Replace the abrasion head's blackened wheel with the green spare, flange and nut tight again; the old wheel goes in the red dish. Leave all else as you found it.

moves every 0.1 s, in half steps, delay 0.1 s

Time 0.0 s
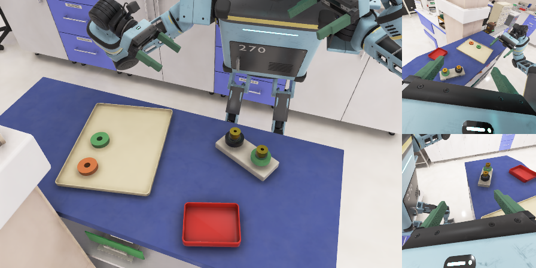C548 R478633440582544463464489407110e425671504 L558595421414538466466507594110e651628409

hold
R500494500e496488506 L500494500
R500478500e490466517 L501478502e502478504
R501460502498500501500e488444523 L502460504498500501500e503462507
R501450502e488434523 L502450504e503452507
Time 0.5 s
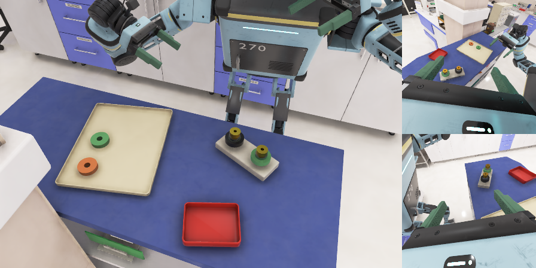C548 R478629440582543463464488407110e424668506 L558592421414538466466507594110e651626409

R500450500e489434520 L500450500e501452508
R499456498e493440518 L499456498e504458509
R499470498e500452520 L498470496e509468511
R499490498502500499500e500472520 L500490496502500499500
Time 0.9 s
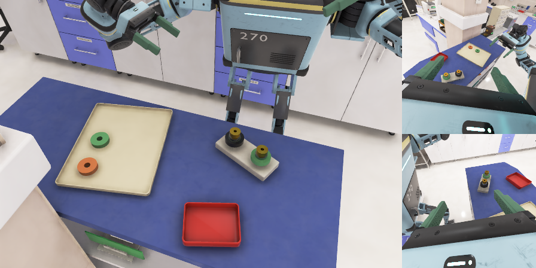C548 R478619440582543463464488407110e421651511 L558581421414538466466507594110e652615411

L501502497
hold
L498498501
hold
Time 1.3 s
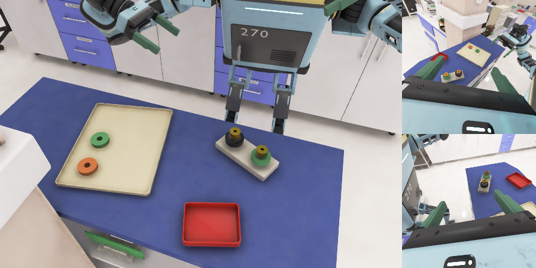C548 R478619439582543463464489407110e421650512 L558581421414538466466507594110e653615412

hold
B502497500
B506491501
B510483501
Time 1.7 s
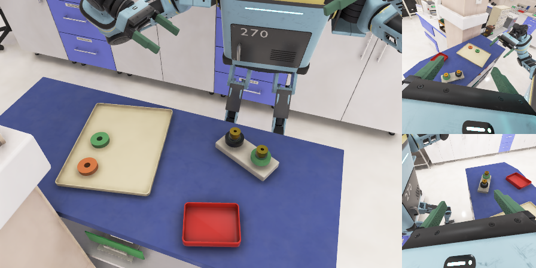C548 R477618439582544463464488407110e419650511 L557581420414538466466507594110e651615411

B514477501
B517472502
B519468502
B520466502
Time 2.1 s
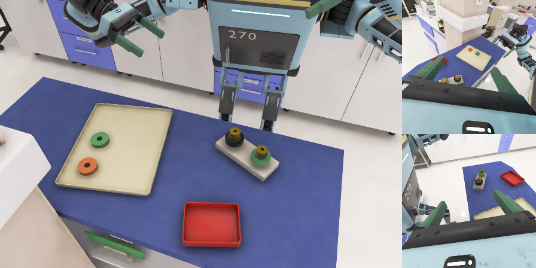C548 R466619435582544463465489407110e411650508 L546581417414538466466507594110e643615408

B521467502
B519469503
B517473502
B514477502
